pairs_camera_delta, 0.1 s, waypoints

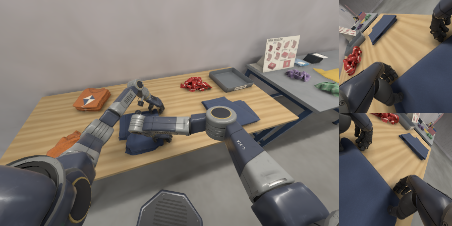R -51 148 650, -10 69 71, 88 -28 39, 44, tips 15 17 124, 21 76 126, 4 76 125, -13 77 121, -28 79 109. L -94 -3 783, -10 66 74, -99 2 -16, 44, tips 15 -17 125, 21 -77 126, 4 -77 126, -13 -77 122, -28 -79 109. Base. Head 9 49. Camera 1430, 0 -66 -75

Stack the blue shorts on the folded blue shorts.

R: position x=-1 y=+2 z=+3 rotation rx=+0.2 ry=-0.1 rz=-0.3 grip=+1 thumb thumb_x=+0 thumb_y=+0 thumb_z=+0 index index_x=+0 index_y=+0 index_z=+0 middle middle_x=+0 middle_y=+1 middle_z=+0 ring ring_x=+0 ring_y=+0 ring_z=+0 little little_x=+0 little_y=+0 little_z=+0 | L: position x=+0 y=+3 z=+3 rotation rx=+0.1 ry=-0.5 rz=-0.7 grip=+1 thumb thumb_x=+0 thumb_y=+0 thumb_z=+0 index index_x=+0 index_y=+0 index_z=+0 middle middle_x=+0 middle_y=+0 middle_z=+0 ring ring_x=+0 ring_y=+0 ring_z=+0 little little_x=+0 little_y=+0 little_z=+0 | base forward=+0 left=+0 turn_left=+0.0 | head pan=-0.7 tilt=-0.7
